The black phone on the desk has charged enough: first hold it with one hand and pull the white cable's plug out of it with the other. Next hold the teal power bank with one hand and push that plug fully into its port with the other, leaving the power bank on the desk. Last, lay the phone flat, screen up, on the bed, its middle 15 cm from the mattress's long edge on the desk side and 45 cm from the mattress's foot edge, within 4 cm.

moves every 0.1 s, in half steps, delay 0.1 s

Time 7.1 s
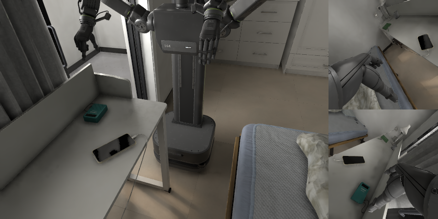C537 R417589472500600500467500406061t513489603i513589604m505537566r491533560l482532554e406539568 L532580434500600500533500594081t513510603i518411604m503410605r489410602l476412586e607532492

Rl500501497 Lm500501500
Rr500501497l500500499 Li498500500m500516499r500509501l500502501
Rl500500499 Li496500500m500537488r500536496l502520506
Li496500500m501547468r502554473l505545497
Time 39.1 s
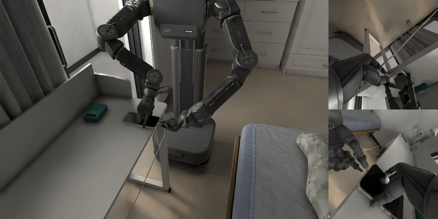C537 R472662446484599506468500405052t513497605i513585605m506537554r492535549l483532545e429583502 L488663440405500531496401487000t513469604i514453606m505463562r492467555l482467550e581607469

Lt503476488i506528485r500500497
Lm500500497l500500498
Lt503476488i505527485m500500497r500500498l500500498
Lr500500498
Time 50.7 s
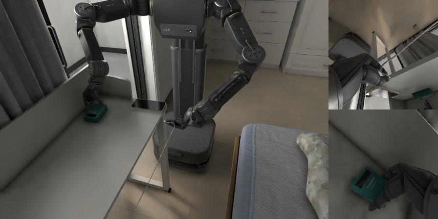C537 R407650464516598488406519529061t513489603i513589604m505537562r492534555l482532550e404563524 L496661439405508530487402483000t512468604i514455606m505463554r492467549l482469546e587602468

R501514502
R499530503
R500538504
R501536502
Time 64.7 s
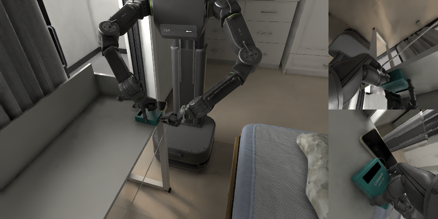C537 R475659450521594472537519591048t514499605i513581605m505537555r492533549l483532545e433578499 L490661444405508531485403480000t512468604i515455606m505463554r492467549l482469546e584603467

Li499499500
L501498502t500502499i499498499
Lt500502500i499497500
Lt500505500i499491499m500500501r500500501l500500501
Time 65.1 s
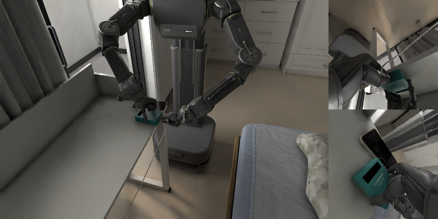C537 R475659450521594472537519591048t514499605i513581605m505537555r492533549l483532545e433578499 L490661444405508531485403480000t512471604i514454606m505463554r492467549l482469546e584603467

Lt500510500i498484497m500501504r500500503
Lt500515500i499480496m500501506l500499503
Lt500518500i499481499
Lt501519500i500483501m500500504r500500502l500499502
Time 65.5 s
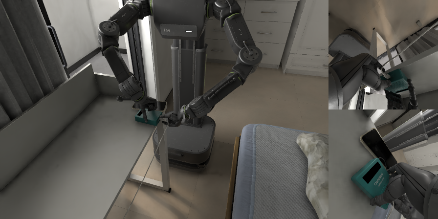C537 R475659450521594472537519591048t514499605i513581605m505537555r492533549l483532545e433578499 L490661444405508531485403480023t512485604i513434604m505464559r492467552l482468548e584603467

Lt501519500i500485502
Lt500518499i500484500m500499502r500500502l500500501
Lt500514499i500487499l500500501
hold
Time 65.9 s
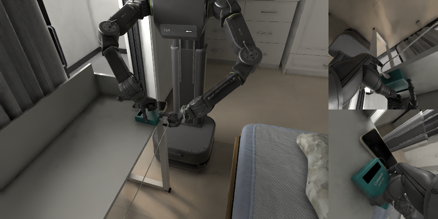C537 R475659450521594472537519591048t514499605i513581605m505537555r492533549l483532545e433578499 L490661444405508531485403480056t513508604i513414605m505463562r492467554l482468549e584603467

Li500497499r499500501
Lt500501500r499499501
hold
hold
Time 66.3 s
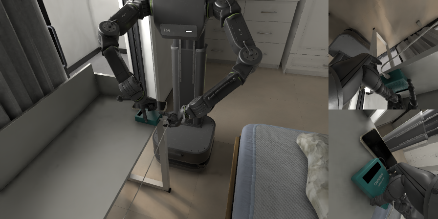C537 R475659450521594472537519591048t514499605i513581605m505537555r492533549l483532545e433578499 L490661444405508531485403480061t513511603i513411604m505463562r491466555l482467550e584603467

Lr500500501
hold
hold
hold
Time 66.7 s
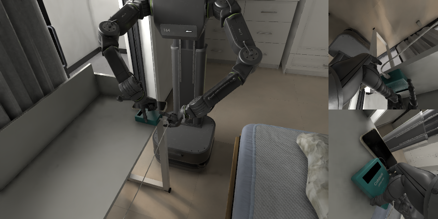C537 R475659450521594472537519591048t514499605i513581605m505537555r492533549l483532545e433578499 L490661444405508531485403480061t513510603i513411604m505463562r491466556l482467550e584603467

hold
hold
hold
hold
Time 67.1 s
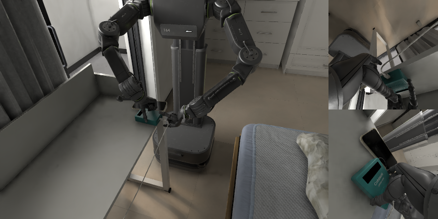C537 R475659450521594472537519591048t514499605i513581605m505537555r492533549l483532545e433578499 L490661444405508531485403480061t513510603i513411604m505463562r491466556l482467550e584603467

hold
R496500502 L505498502
R474500503 L527498499
R447498504500498500500 L554494498
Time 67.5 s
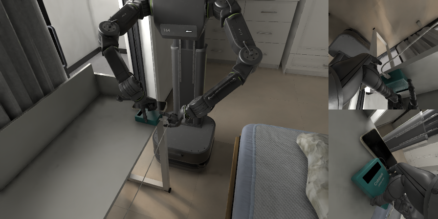C537 R474659450522594472537519591047t514499605i512581605m505537555r492533549l483532545e433578499 L492661444405508531485403480061t513510603i513411604m505463562r491466556l482467550e585603467

R422498508499494503500 L572486495
R414498513501490506500 L575476495
R412498519501486511500 L559462495497502499500
R415498519503482514500e485486506 L538450499492506498500
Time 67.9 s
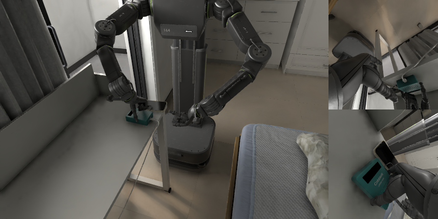C537 R460659452520594474532519593047t514499605i512581605m505537555r492533549l483532545e427577502 L504657443405508531485403481061t513510603i513411604m505463562r491466556l482467550e596600469

R422498520503476519500 L515456503484514495500
R428498519503472521500 L502470508476520493500e506468485
R434498518504468523500 L493484513469524490500
R439498518501466522500 L493488516466526489500
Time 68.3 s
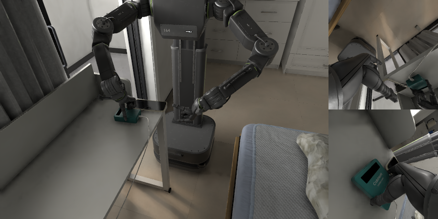C537 R448659454514597478517520596047t514499605i511581605m505537555r492533549l483532545e426575503 L506652443408515537481402492061t513510603i513411604m505463562r491466556l482467550e599595468

R444498519501462522500 L491490516465526490500
R449498519500460521500 L492490518465528490500
R454498516498460517500 L489488517466528489500
R456498515497460515500 L489488517466526489500
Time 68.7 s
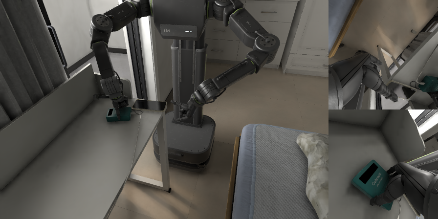C537 R437659458505598481489519598047t514499605i511581605m505537555r492533549l483532545e424571503 L505651447418532548475405520061t513510603i513411604m505463562r491466556l482467550e598590466

R458498514496460514500 L489488517466526489500
R458498514496458514500 L490490519465526487500
R459498513495458512500 L490490519465526487500
R458500511494458510500 L490490519466526489500
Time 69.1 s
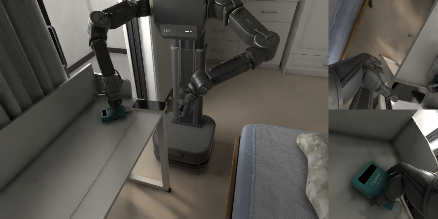C537 R429659460503598480463519591047t514499605i511581605m505537555r492533549l483532545e422568505 L503650450429548552474414543061t513510603i513411604m505463562r491466556l482467550e596586464

R459498509495458507500 L489488517465526490500
R457498510497458506500 L490488519465526490500
R459500509496456505500e483482511 L490488519465526490500
R459500509497456504500 L490490519466526489500
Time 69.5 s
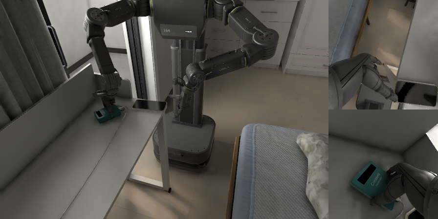C537 R423659461504598479443519580048t514499605i511581605m505537555r492533549l483532545e419566507 L502648452439561551477425562061t513510603i513411604m505463562r491466556l482467550e595584462

R460498506497456504500 L490490519466526489500
R459498504497458504500e476496522 L490490519466526489500e477482487
R458500502498458501500e468506529 L490490519466526489500
R460500502500456500500e465512533 L491490521466526489500
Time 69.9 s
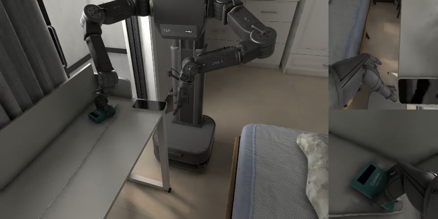C537 R415659462508598480421519559048t514499605i511581605m505537555r492533549l483532545e414563511 L501647455453577544485444581061t513510603i513411604m505463562r491466556l482467550e591581460

R460500502499456498500e466516537 L491490521466526489500e484496493
R461500499499456498500e466516537 L491490521466526489500e475492491
R463500500499460498500e468518538 L491490521466526489500
R465500499498464501500 L489492522466526489500
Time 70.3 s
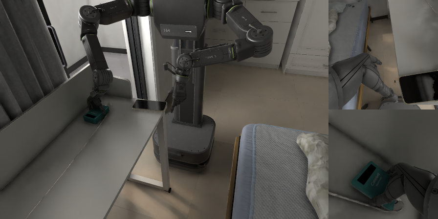C537 R408659462514598484409519536048t514499605i511581605m505537555r492533549l483532545e408565518 L499646458465588533496463593061t513510603i513411604m505463562r491466556l482467550e587579458

R470500500498470501500 L491492521466524489500
R479500500499478498500e487508518 L492492518470522491500e467482491
R489500501499488498500 L494494515476518493500e472476490
L497496511483514493500e475474491
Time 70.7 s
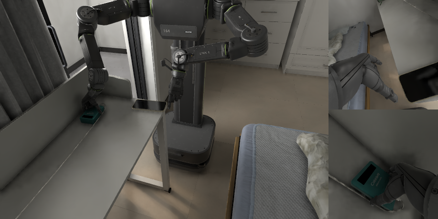C537 R404659462516598486404519523048t514499605i512581605m505537555r492533549l483532545e405567522 L498645461474595520508481598061t513510603i513411604m505463562r491466556l482467550e581577457

hold
hold
hold
hold
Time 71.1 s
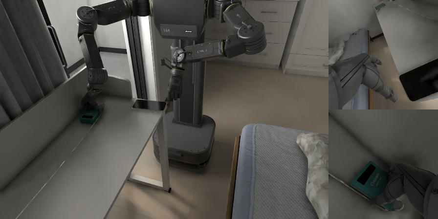C537 R404659462516598486404519522048t514499605i512581605m505537555r492533549l483532545e405567522 L498645462477596517511485598061t513510603i513411604m505463562r491466556l482467550e580575456

hold
hold
hold
hold
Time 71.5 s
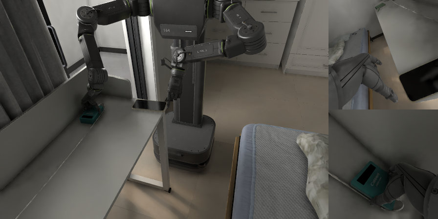C537 R404659462516598486404519522048t514499605i512581605m505537555r492533549l483532545e405567522 L498645462477596517511485598061t513510603i513411604m505463562r491466556l482467550e580575456

hold
hold
hold
hold
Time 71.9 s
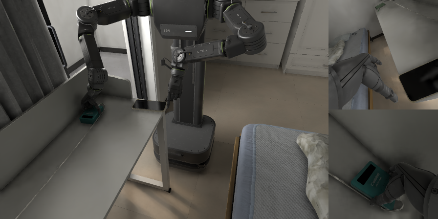C537 R404659462516598486404519522048t514499605i512581605m505537555r492533549l483532545e405567522 L498645462477596517511485598061t513510603i513411604m505463562r491466556l482467550e580575456

hold
hold
hold
hold
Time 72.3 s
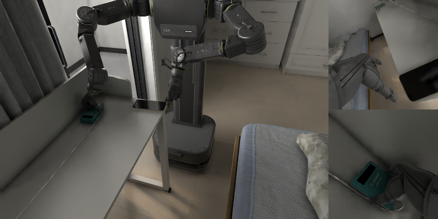C537 R404659462516598486404519522048t514499605i512581605m505537555r492533549l483532545e405567522 L498645462477596517511485598061t513510603i513411604m505463562r491466556l482467550e580575456

hold
hold
hold
hold
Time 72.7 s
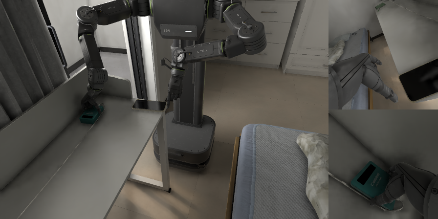C537 R404659462516598486404519522048t514499605i512581605m505537555r492533549l483532545e405567522 L498645462477596517511485598061t513510603i513411604m505463562r491466556l482467550e580575456

hold
hold
hold
hold
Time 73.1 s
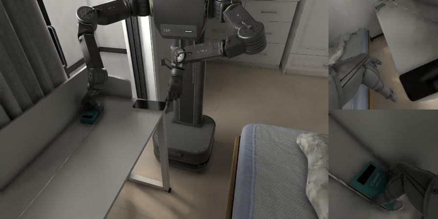C537 R404659462516598486404519522048t514499605i512581605m505537555r492533549l483532545e405567522 L498645462477596517511485598061t513510603i513411604m505463562r491466556l482467550e580575456

Rt500522501i501477501
Rt501500500i500499500
Rt500499500i500501500
Rt500499500i500502500
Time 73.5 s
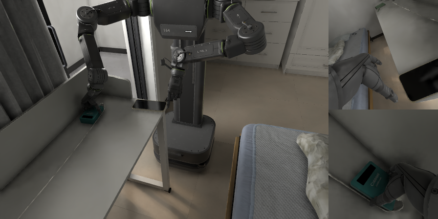C537 R404659462516598486404519522051t515496605i512582605m505537555r492533549l483532545e405567522 L498645462477596517511485598061t513510603i513411604m505463562r491466556l482467550e580575456

Ri500502500
Rt499499500i500502500
Rt499495499i501505499m500500503r500500502l500500501
Rt498494498m500500505r500500503l500500503
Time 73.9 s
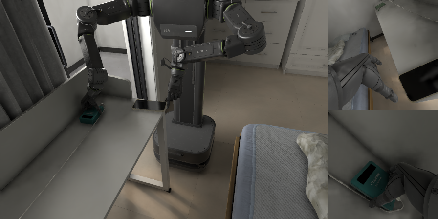C537 R403659462516598486404519522054t514494604i512585605m505537555r492533549l483532545e405567522 L498645462477596517511485598061t513510603i513411604m505463562r491466556l482467550e580575456

Rt499496499m500500505l500500502
Rm500500505
Rr500500502l500500501
hold
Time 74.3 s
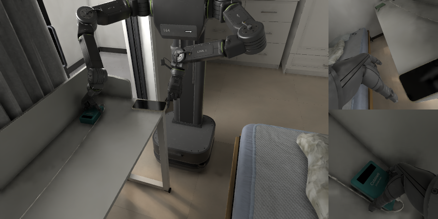C537 R403659462516598485404519522061t513489603i513589604m505536561r492533552l482532548e405567522 L498645462477596517511485598061t513510603i513411604m505463562r491466556l482467550e580575456

Rl500500501
Rr500500502l500500501
hold
hold
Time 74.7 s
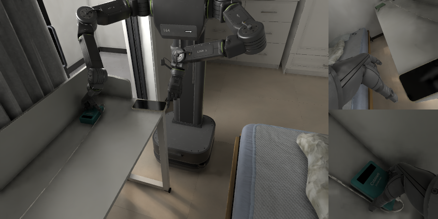C537 R403659462516598485404519522061t513490603i513589604m505537562r492533555l482532549e405567522 L498645462477596517511485598061t513510603i513411604m505463562r491466556l482467550e580575456

R501482502l500501501
R501454502
R501418502
R501388502
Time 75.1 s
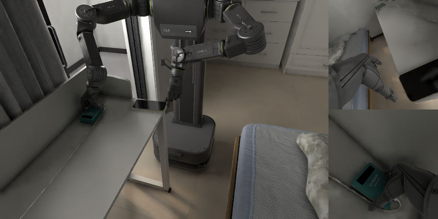C537 R403653462516598485404519522061t513490603i513589604m505537562r492533555l482533550e404563524 L498645462477596517511485598061t513510603i513411604m505463562r491466556l482467550e580575456

R510380501501494502500 L488500511496504500500e477496496
R522390502501486502500 L467504527489508497500e433482491
R539410504500474504500 L440508544483512493500e389470488
R553432505501466506500 L422512557477516492500e352464497
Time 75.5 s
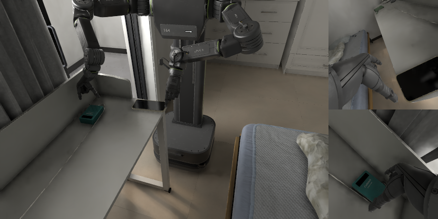C537 R407633462516598486403518515061t513490603i513589604m505537562r492533555l482533550e401553529 L493645465479597513514490598061t513510603i513411604m505463562r491466556l482467550e570573455

R563446507501460506500 L417516557478516494500e354480509
R567450506501456506500 L426522548484512495500e382500517
R569450505499454507500e508462502 L443524533
R571450504499456507500e516450496 L459524520497504499500
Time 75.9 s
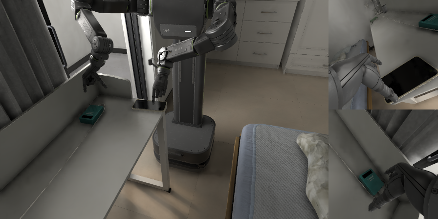C537 R418624463515598491402514489061t513490603i513589604m505537562r492533555l482533550e402547531 L479649474483598504522499598061t513510603i513411604m505463562r491466556l482467550e548571457

R569452505499458507500e518452495 L474516512
R566454505501458506500
R558458507501462506500 L497502504
R550464504500468504500 L501500502
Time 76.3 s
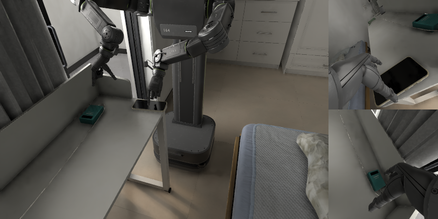C537 R429616463512599494407509464061t513490603i513589604m505537562r492533555l482533550e404539530 L476652475483599504523500597061t513510603i513411604m505463562r491466556l482467550e544573459

R540472503499476503500
R531480503501482502500
R520486503501488502500
R511492503
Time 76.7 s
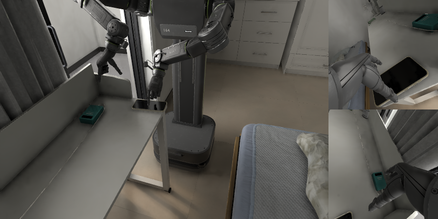C537 R435612464511599496412508452061t513490603i513589604m505537562r492533555l482533550e405537530 L476652475483598504523500597061t513510603i513411604m505463562r491466556l482467550e544574459

R505496502
hold
hold
hold
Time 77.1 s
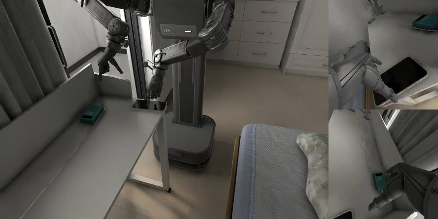C537 R435612464511599496413508452061t513490603i513589604m505537562r492533555l482533550e406537530 L476652475483598504523500597061t513510603i513411604m505463562r491466556l482467550e544574459

hold
L503498501
hold
hold
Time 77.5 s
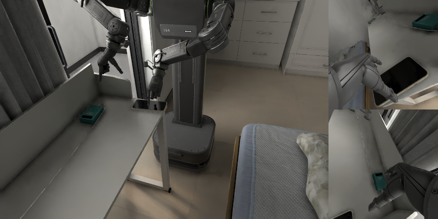C537 R435612464511599496413508452061t513490603i513589604m505537562r492533555l482533550e406537530 L476652475483598504523500597061t513510603i513411604m505463562r491466556l482467550e544574459

L504518500
L504536500
L504546500
L503542501
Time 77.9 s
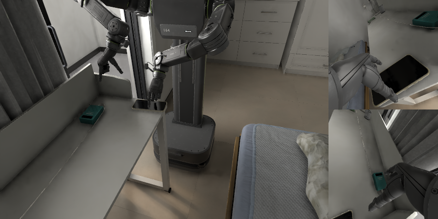C537 R435612464511599496413508452061t513490603i513589604m505537562r492533555l482533550e405537530 L476657475483598504523499597061t513510603i513411604m505463562r491466556l482467550e544577459

L503536501
L501526502
L501516502
Le492498502
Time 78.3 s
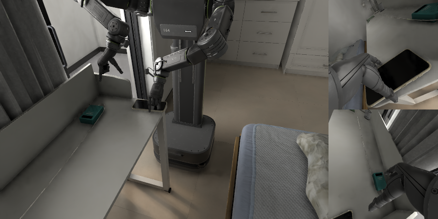C537 R435612464511599496413508452061t513490603i513589604m505537562r492533555l482533550e405537530 L476662475483598504523500597061t513510603i513411604m505463562r491466556l482467550e544581460

hold
hold
hold
Lt500498501i500508502
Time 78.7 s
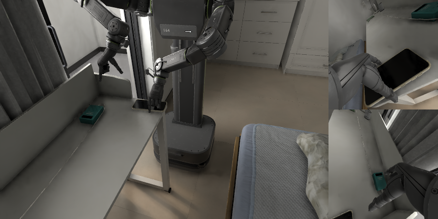C537 R435612464511599496413508452061t513490603i513589604m505537562r492533555l482533550e406537530 L476662475483598504523500597061t513510603i513411604m505463562r491466556l482467550e543580460

Lt500496501i500510502
Lt500495501
Li500502501
Lt500490503i500511502m500500499r500500499
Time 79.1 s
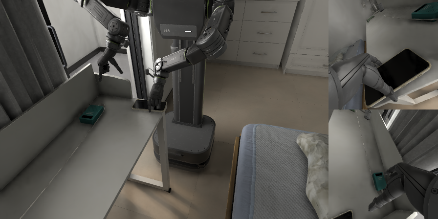C537 R435612464511599496413508452061t513490603i513589604m505537562r492533555l482533550e406537530 L476662475483598504523500597057t513509603i513416605m505463562r491466556l482467550e543580460

Lt500480504i501522502m500500497r500500497l501499498
Lt500472504i501531501
Lm500500497
Lm500500497r500500498l500500498
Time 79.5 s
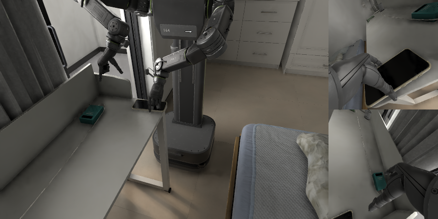C537 R435612464511599496413508452061t513490603i513589604m505537562r492533555l482533550e406537530 L476662475483598504523500597054t513507604i512418605m505463559r491466553l482467548e543580460

Lr500500498
Lm500500497r500500498l500500498
hold
Lm500500498r500500498l501501499
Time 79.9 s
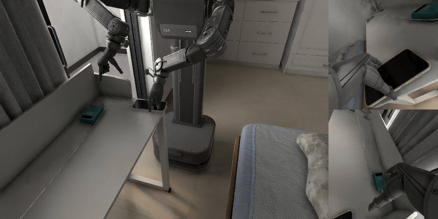C537 R435612464511599496413508452061t513490603i513589604m505537562r492533555l482533550e406537530 L476662475483598504523500597054t513507604i512418605m505463556r492466551l482467546e543580460

hold
hold
hold
hold
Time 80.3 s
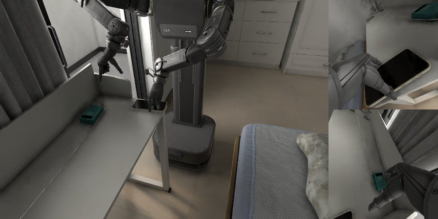C537 R435612464511599496413508452061t513490603i513589604m505537562r492533555l482533550e406537530 L476662475483598504523500597054t513507604i512418605m505463555r492467550l482467545e543580460

hold
hold
hold
hold
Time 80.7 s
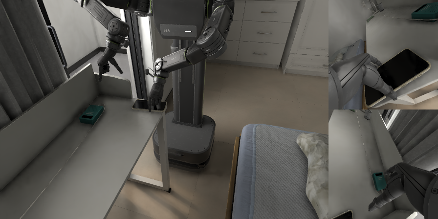C537 R435612464511599496413508452061t513490603i513589604m505537562r492533555l482533550e406537530 L476662475483598504523500597054t513507604i512418605m505463555r492467550l482468545e543580460

hold
L518478495
L533456486498498501500
L556438474498494501500
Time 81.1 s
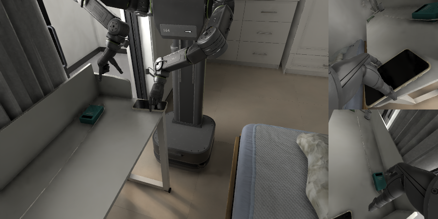C537 R435612464511599496413508452061t513490603i513589604m505537562r492533555l482533550e406537530 L478659474483598504523500597054t512507604i512418605m505463555r492467550l482468545e546578459

L577436465500490500500e578448476
L596452459500484500500e587452480
L607470453500478500500e595466487
L614486451500474500500e601474493
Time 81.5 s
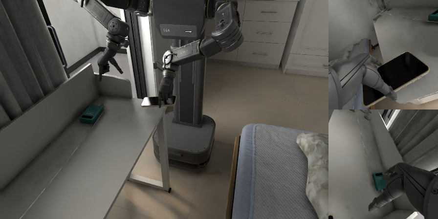C537 R435612464511599496413508452061t513490603i513589604m505537562r492533555l482533550e405537530 L493650466483598502514500599054t512507604i512418605m505463555r492467550l482468545e561570455

L617490447500472500500e609480499
L617494447500472500500e609482507
L617498447500472500500e608484514
L614506449499474498500e602490519
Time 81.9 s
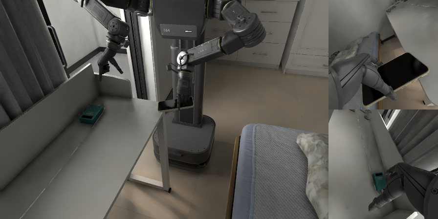C537 R435612464511599496413508452061t513490603i513589604m505537562r492533555l482533550e405537530 L514649456482598500497500600054t512507604i512418605m505463555r492467550l482468545e580567456

L614514449499476498500e594496526
L610524451499476498500e598512533
L610532451500476500500e605532545
L608538452500478500500e606548556
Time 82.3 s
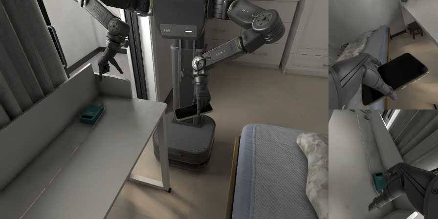C537 R435612464511599496413508452061t513490603i513589604m505537562r492533555l482533550e405537530 L533653447483598497482500598054t512507604i512418605m505463555r492467550l482468545e599568461

L610538451500478500500e597544561
L611540453500478500500e580536559
L610538451500478500500e566524553
L610538451499478498500e548514542
